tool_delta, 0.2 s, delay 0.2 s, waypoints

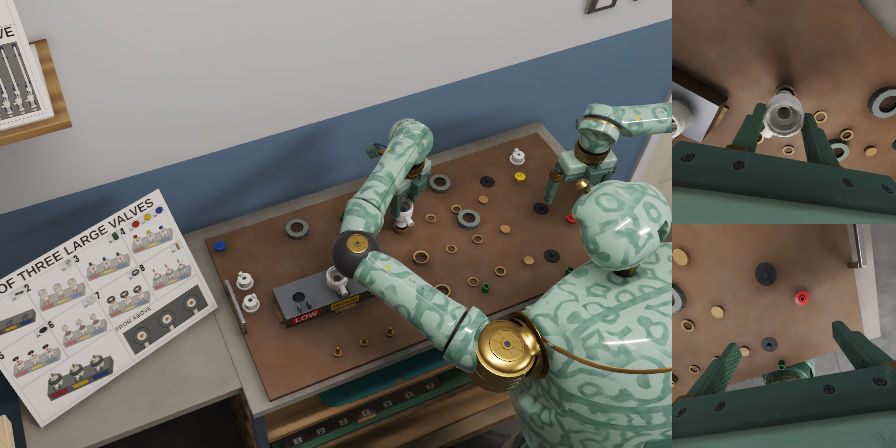R 538 1204 1071, 0 100 0, 97 0 23, 110. L 160 1244 1068, 0 100 1, 70 -1 71, 44. Base. Camera 1348, 0 78 63, 100 -1 0

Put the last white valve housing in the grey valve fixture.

R500500500500500500500 L504434443501500500490 B500500500
